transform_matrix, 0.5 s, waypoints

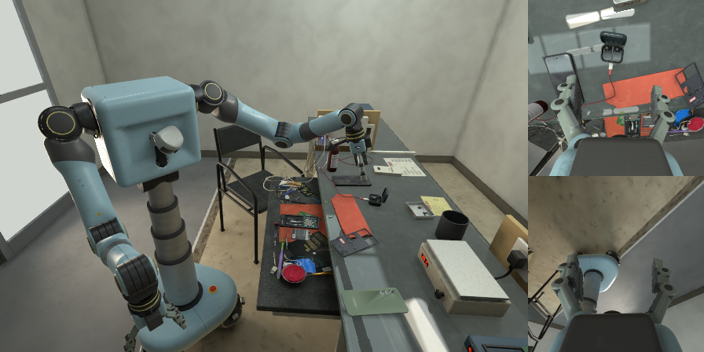R 513 -241 34, -1 0 -100, 0 -100 0, 104. L 530 582 207, 25 19 -95, 60 -80 0, 104. Camera 1007 -306 732, -66 56 -49, 65 76 -1
right matrix: 1.000 0.000 -0.014 0.513 0.000 -1.000 -0.002 -0.241 -0.014 0.002 -1.000 0.034; gripper: 0.104
left matrix: 0.761 0.596 0.255 0.530 0.565 -0.803 0.192 0.582 0.319 -0.003 -0.948 0.207; gripper: 0.104

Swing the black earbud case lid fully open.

done
